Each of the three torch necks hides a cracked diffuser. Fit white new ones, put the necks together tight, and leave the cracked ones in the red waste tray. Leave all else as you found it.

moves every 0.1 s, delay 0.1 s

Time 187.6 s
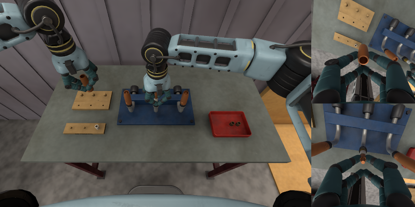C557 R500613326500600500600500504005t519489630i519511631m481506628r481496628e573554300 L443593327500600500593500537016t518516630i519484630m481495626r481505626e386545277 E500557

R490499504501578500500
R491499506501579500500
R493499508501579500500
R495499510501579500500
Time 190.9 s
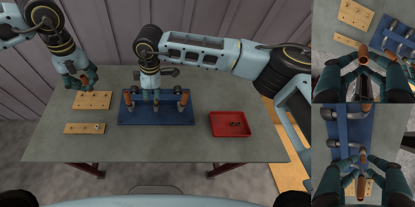C557 R496613330500600500517500401019t519483631i519517631m481517631r481483631e566556301 L443593327500600500593500537016t518516630i519484630m481495626r481505626e386545277 E500557

R508499489500421500500m500501500
R510499491500421500500
R512499493500421500500
R513500495500421500500
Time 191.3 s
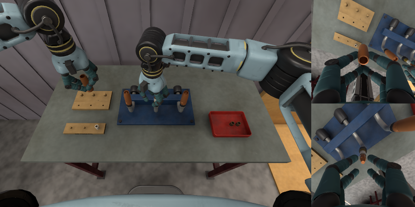C557 R498613327500600500586500449019t519482631i519517631m481518631r481482631e569555301 L443593327500600500593500537016t518516630i519484630m481495626r481505626e386545277 E500557

R514500497500421500500
R513500500500421500500
R513499503500421500500
R512499505500421500500
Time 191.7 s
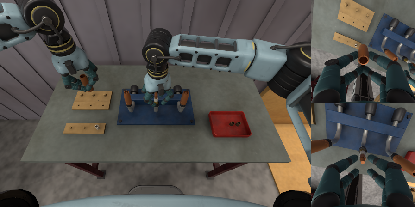C557 R501613326500600500595500531020t519482631i519517631m481518631r481482631e573555300 L443593327500600500593500537016t518516630i519484630m481495626r481505626e386545277 E500557

R510499507500421500500
R508499509500421500500
R505500510500421500500
R503500511500422500500
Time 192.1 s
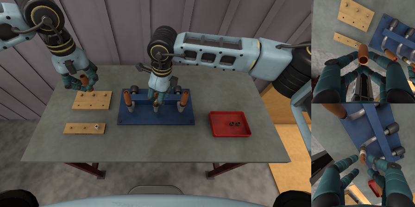C557 R504613329500600500538500592020t519482631i519517631m481518631r481482631e575554300 L443593327500600500593500537016t518516630i519484630m481495626r481505626e386545277 E500557

R501500510500426500500
R499499510500433500500
R499499506500453500500
hold
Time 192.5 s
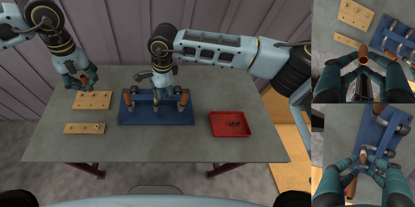C557 R504613332500600500461500592020t519482631i519517631m481518631r481482631e574554300 L443593327500600500593500537016t518516630i519484630m481495626r481505626e386545277 E500557

R500499500500489500500
hold
hold
hold
